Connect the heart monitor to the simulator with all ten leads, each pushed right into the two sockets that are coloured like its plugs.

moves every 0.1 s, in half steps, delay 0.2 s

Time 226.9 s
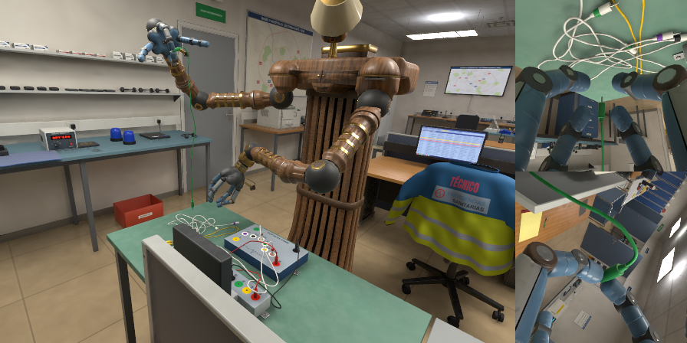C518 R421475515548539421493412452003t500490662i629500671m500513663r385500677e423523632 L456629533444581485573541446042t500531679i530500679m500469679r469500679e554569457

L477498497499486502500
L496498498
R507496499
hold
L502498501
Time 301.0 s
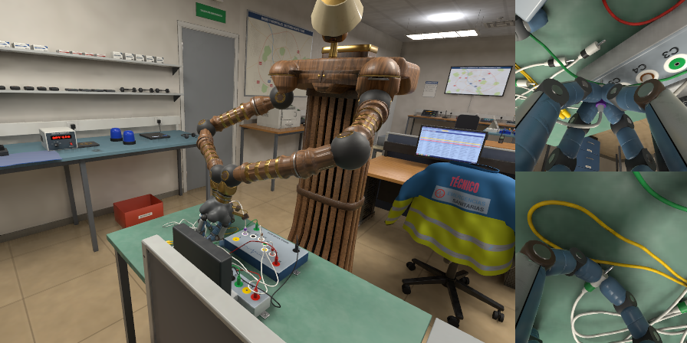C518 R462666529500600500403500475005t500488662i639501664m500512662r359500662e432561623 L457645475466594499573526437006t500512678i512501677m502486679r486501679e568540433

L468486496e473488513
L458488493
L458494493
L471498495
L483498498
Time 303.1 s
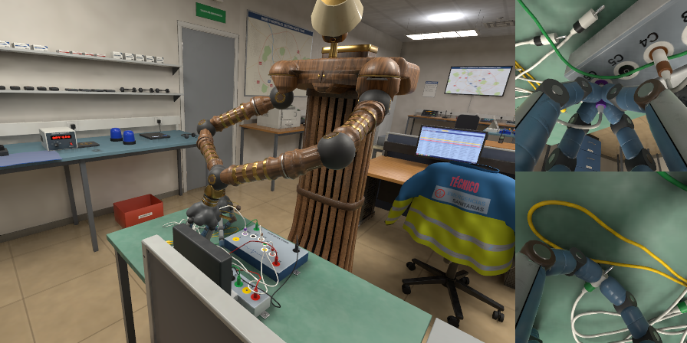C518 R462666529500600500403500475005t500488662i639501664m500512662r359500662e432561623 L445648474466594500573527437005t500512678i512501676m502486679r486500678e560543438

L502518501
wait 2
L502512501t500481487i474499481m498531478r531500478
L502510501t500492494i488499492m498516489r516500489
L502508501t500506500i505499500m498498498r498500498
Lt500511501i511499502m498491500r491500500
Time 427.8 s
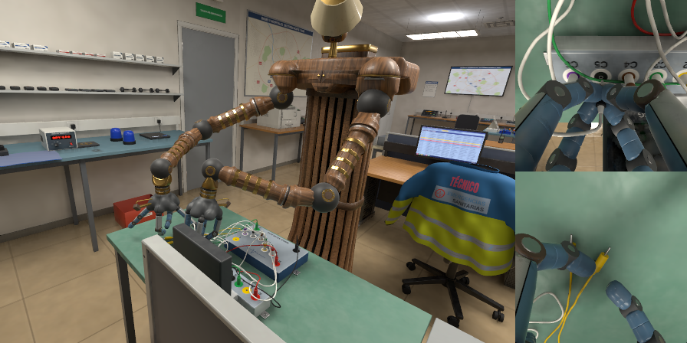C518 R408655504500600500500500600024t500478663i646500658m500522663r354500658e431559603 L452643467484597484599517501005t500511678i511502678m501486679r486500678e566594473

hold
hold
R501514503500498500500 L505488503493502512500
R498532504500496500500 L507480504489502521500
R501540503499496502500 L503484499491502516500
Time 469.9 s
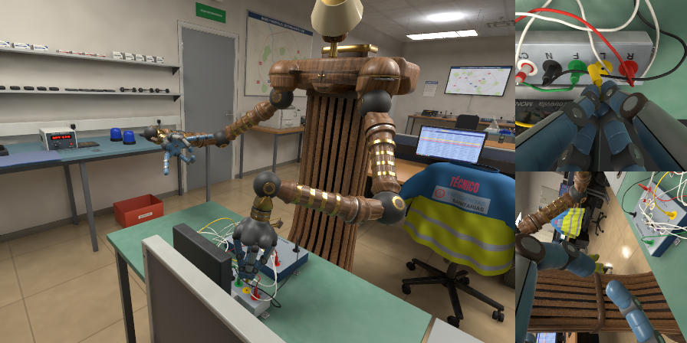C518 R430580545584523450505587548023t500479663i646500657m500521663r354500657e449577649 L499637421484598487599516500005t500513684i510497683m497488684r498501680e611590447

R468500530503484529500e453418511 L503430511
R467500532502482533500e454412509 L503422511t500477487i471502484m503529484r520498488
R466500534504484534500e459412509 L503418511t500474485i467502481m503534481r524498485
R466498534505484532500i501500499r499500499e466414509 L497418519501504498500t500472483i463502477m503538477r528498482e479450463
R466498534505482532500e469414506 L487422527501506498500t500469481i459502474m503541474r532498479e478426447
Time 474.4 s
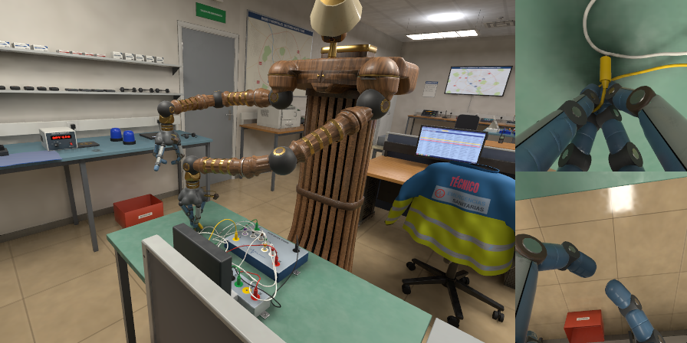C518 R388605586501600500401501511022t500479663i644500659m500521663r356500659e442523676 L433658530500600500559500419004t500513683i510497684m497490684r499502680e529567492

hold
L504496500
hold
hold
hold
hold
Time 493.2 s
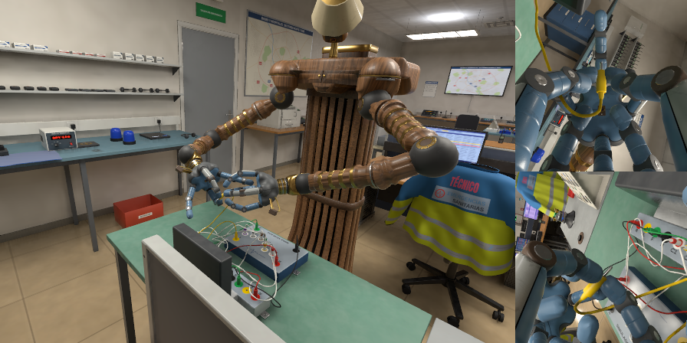C518 R472598466557536426507587548004t500489662i616500677m500513663r370500671e440575622 L477595471402513489507470405035t500528679i528500679m500472679r472500679e617539419

Lt500495500i499500500m500506500r506500500
L502498501t500495500m500506500r506500500
Lt500495500m500506499r506500499
Lt500495500m500506499r506500499
Lt500495500m500501500r501500500
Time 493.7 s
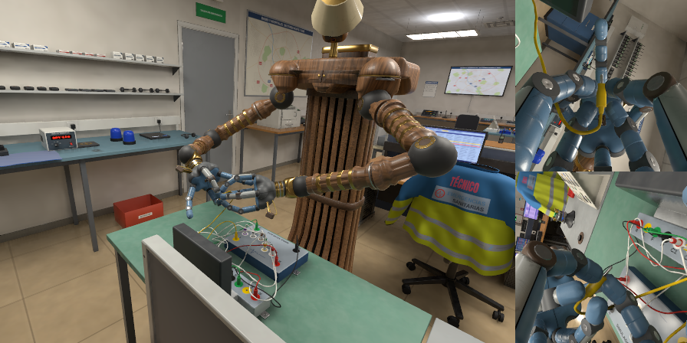C518 R472598466557536426507588548004t500489662i616500677m500513663r371500671e440575622 L476596469402514489507470405020t500520679i524500679m500480679r481500679e617539419

Lt500494499m500500499
Lt500496497i494500497m499507496r506500496
Lt500489493i483500491m499519489r518500490
Lt500482487i472500483m499531480r529499481
Lt500478485i467500478m499536475r534498476
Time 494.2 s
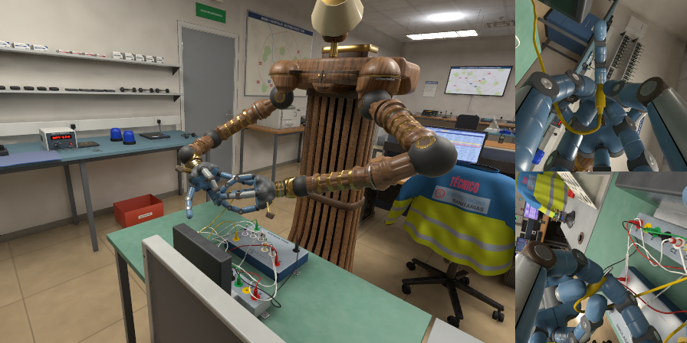C518 R472598466557536426507588548004t500489662i616500677m500513663r371500671e441575622 L476596469402513489507470405015t500516679i522500678m500481679r483501679e617539419

Li469500479m497531478r529496479
Li469501479
L502498505501502503500r525495482
Li473501481m498530478r527497480
hold
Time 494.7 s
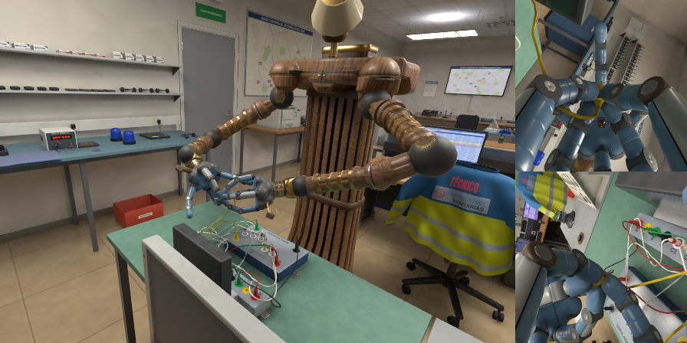C518 R472598466557536426507588548004t500489662i616500677m502513663r371500671e440575623 L476596469402514488507470405005t500513676i515499675m502488676r490503675e617539419

Rt500511492i499500500m498481485
R503500499t500504497i499500500m499493495
Rt500499500i501500500m500501500
Rt500499500i501500500
Rt500498500m500502500
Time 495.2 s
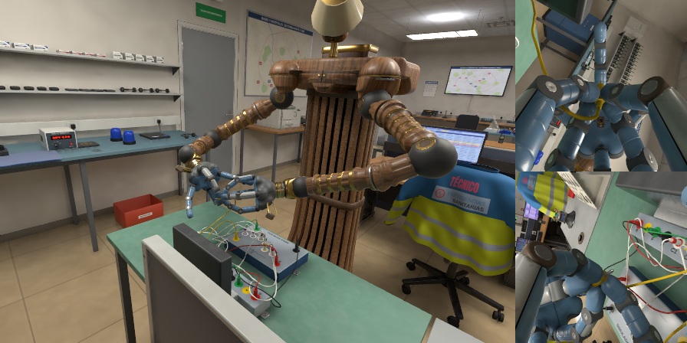C518 R472598466557536426507588548005t500489662i616500677m501514663r371500671e441575623 L476596469402513488507470405005t500513676i515500675m503488676r490503675e617540419

Rt500497500m500502500
Rt500493501i505500497m500506500r497500498
Rt500489502i516500491m500509500r492500494
Rt500488502i517500490m499508499r493500495
Rt500489503i516500490m499503500r487500490
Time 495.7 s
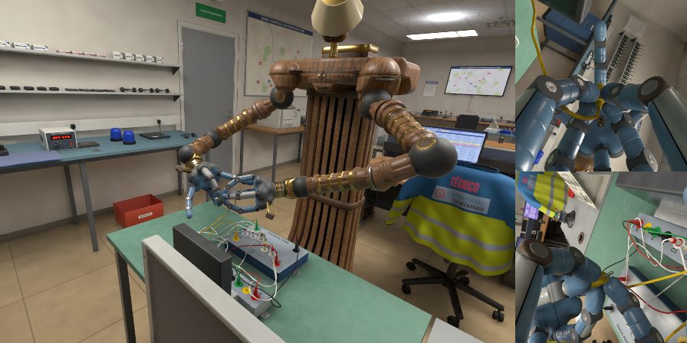C518 R472598466557536426507588548016t500484660i621500674m501519663r369500670e441575623 L476596469401513489507470405005t500513676i515499675m502488676r490504675e617539419

Rt500498501i514500490r485500487
Rt500503500i511500492r486500488
Ri509500493r488500489
R501498503m500499500
Rr501500500
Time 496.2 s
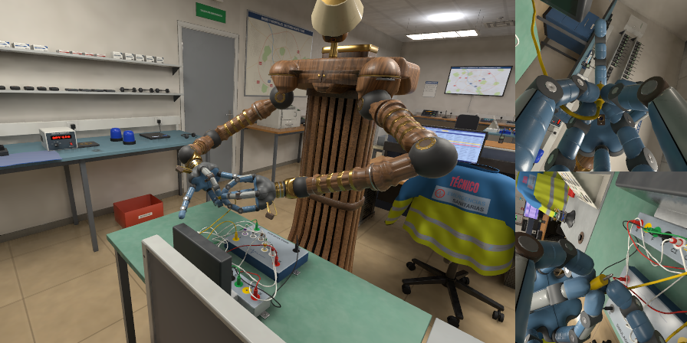C518 R472598466557536426507588548025t500477663i643500660m500522663r355500658e441575622 L476596469401513489507470405005t500513676i515499675m502488676r490503675e617539419

R498496508r499500499
R493492512i501500499
R485486524
R476482535r497500497 L502498501501498498500
R471480541 L506502497506492497500
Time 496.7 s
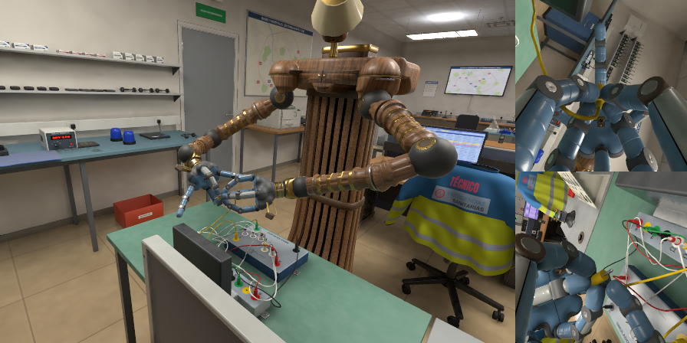C518 R470597469557536426507587548024t500478663i646500658m500522663r355500659e441575625 L476596469401513489507470405005t500513676i515499675m502488676r490503675e617539419

R469478545 L512506491515486494500
R470480554e501490539 L516508484521480491500e497504501
R472482564e506490549 L518510480524476490500e495502502
R471482575e513494555 L518510480525474488500e495506502
R467482582e518496560 L516510479523474487500
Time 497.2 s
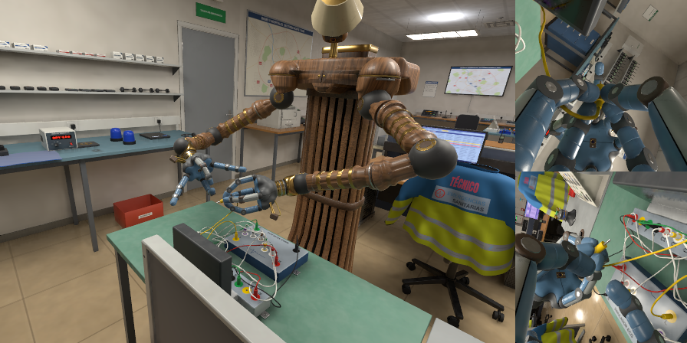C518 R461592482557536426507588548024t500478663i646500657m500522663r357500660e442573637 L479599466405521478519484403005t500513676i515499675m502488676r490503675e617540419

R465482586e518494560 L517510477523474487500
R465480586e519492558 L517510477525476488500
R464480587e520490556 L515510476525476488500
R467480587e522490553 L516510475524474490500
R467480587e521488550 L516510475524474490500
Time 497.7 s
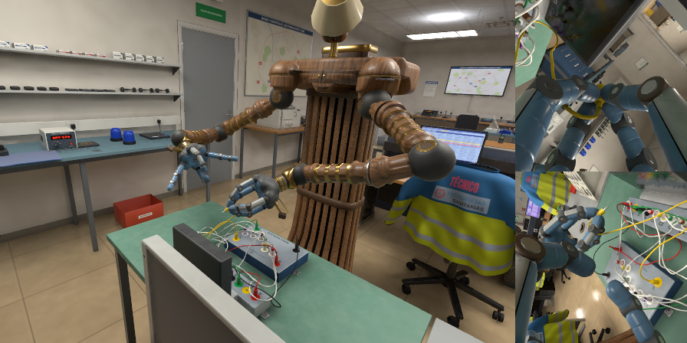C518 R451587506556536425508588548024t500478663i646500657m500522663r357500660e448571656 L483602459415538464540502409005t500513676i515499675m502488676r490503675e618542420

R467482587e520488547 L514510474525474488500
R465482586e519486544 L514508474525474488500
R466480584 L514508474523476487500
R465480586 L514510469523476487500
R466480584 L514512469525474488500
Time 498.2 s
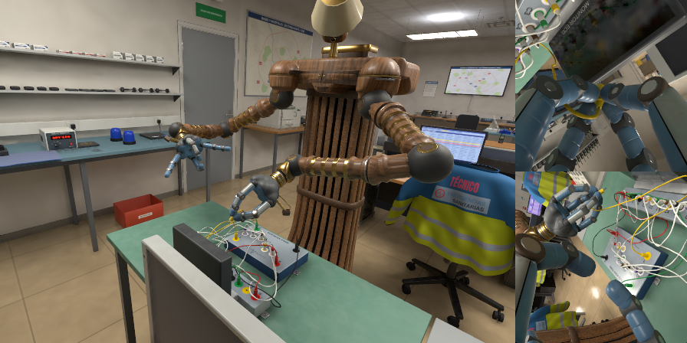C518 R441582529557535425508588547024t500478663i646500657m500522663r357500660e455568671 L487606451430556456562516423005t500513676i515499675m502488676r490503675e617543420

R470482577 L514512469525474488500
R475484566e509482525 L514510469525476488500
R485490540 L514510466524476490500
L514512466524474490500
L515512465525474488500
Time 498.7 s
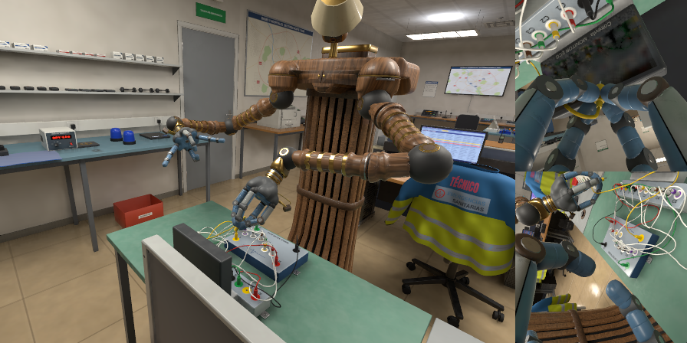C518 R433578548557535426507588547024t500478663i646500657m500522663r357500660e460564680 L491610443447573456579525445005t500513676i515499675m502488676r490503675e617545420

L515512465525476488500e494494499
L515514465525476488500
L515516465525476488500
L514518466525476488500
L514520466524476490500
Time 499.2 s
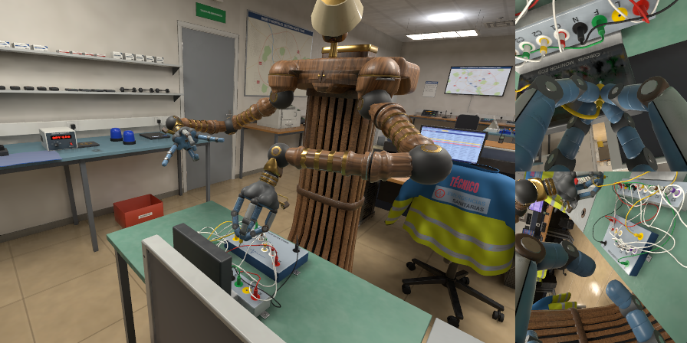C518 R433578548557536426507588548024t500478663i646500657m500522663r357500660e460564679 L495615433465587465592525471005t500513676i515499675m502488676r490503675e617545421

L511524467522476489500
L511526467523476487500
L509528471525474488500
L508532473525474488500
L506534476524476490500
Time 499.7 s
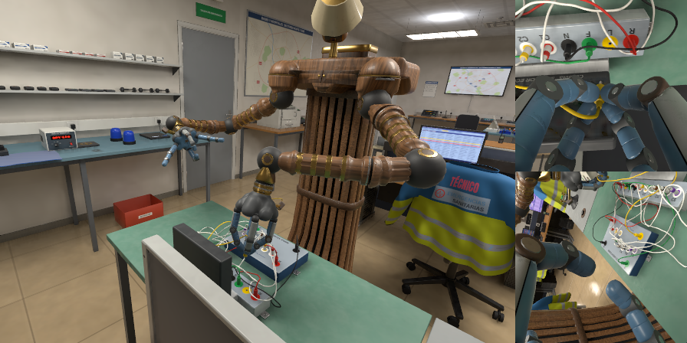C518 R433578548557536426507587548024t500478663i646500657m500522663r357500660e460564679 L498622425482596480598518499005t500513676i515499675m502488676r490504675e614549422

L505538478523478492500e476516507
L508552481515484492500e481520510
L508564486509490496500e486528513
L505562496
L504550500
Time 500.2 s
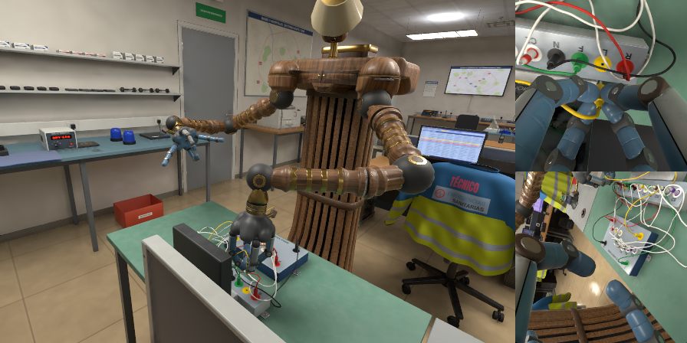C518 R433578548557536426507588548024t500478663i646500657m500522663r357500660e460564679 L499636420492600495598509519005t500513676i515499675m502488676r490504675e609555425

L504526500
L504508500
hold
hold
hold
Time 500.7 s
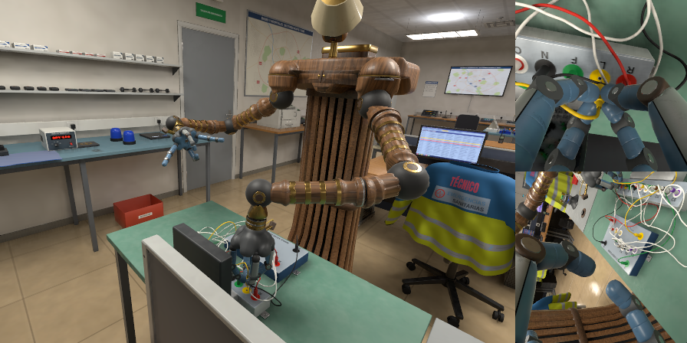C518 R433578548557536426507588548024t500478663i646500657m500522663r357500660e460564679 L500643420492600495598509519005t500513676i515499675m502488676r490503675e609559426

hold
hold
hold
R504496500
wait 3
L502494501488500509500
L499490502477500517500
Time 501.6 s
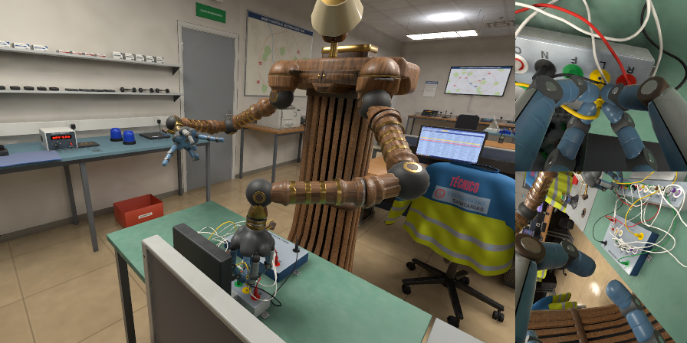C518 R433578548557536426507588548024t500478663i646500657m500522663r357500660e460564679 L500643420492600495598509519005t500513676i515499675m502488676r490504675e609559426

R504498500 L497490501479500518500
L496494498485500515500
L497504496491500509500e506504501
L499514497
L500514500
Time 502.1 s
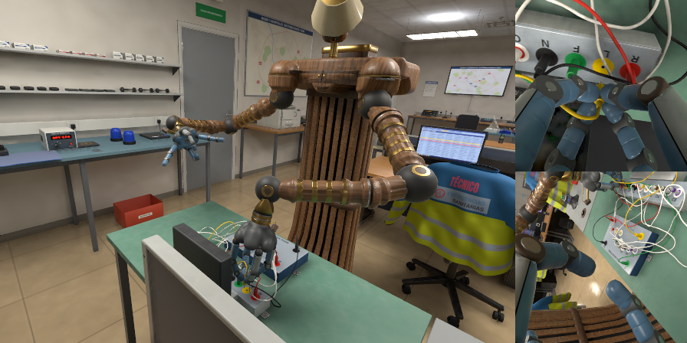C518 R433578548557536426507588548024t500478663i646500657m500522663r357500660e460564679 L498642419480596480596524517005t500513676i515499675m502488676r490504675e616561427

L504510502503500499500
L507504504507500495500
L509500505510500490500
L507498504514500487500
L505498503515500485500
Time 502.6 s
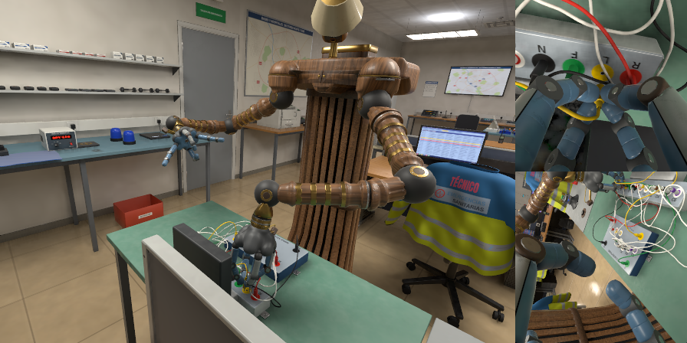C518 R433578548557536426507588548024t500478663i646500657m500522663r357500660e460564679 L499644420483597484597519517005t500513676i515499675m502488676r490504675e614561427

L504496502509500491500
hold
hold
hold
L504498502501500498500
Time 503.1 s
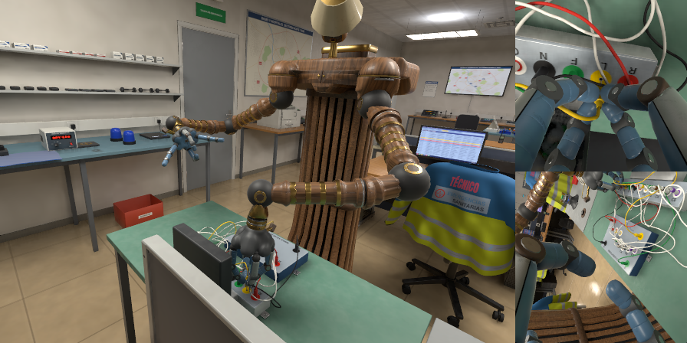C518 R433578547557536426507588548024t500478663i646500657m500522663r357500660e460564679 L499644420490599491598512518005t500513676i515499675m502488676r490503675e610560427

L502500501
L502504501503500499500
L504506502
L504506500
L503508499
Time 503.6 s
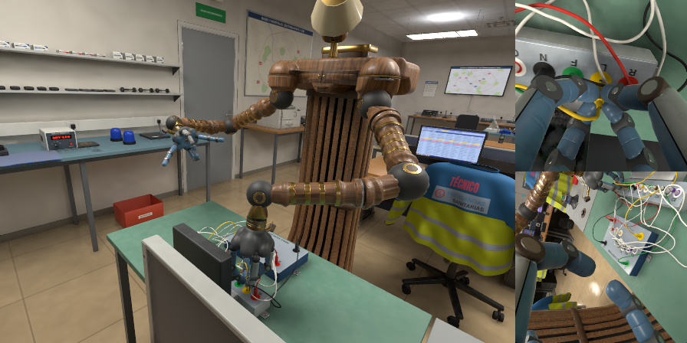C518 R433578548557536426507588548024t500478663i646500657m500522663r357500660e460564679 L499645420491599492598510519005t500513676i515499675m502488676r490503675e610560427

L502510501
L502514501
L502518501
L504520502e492504502
L504522502
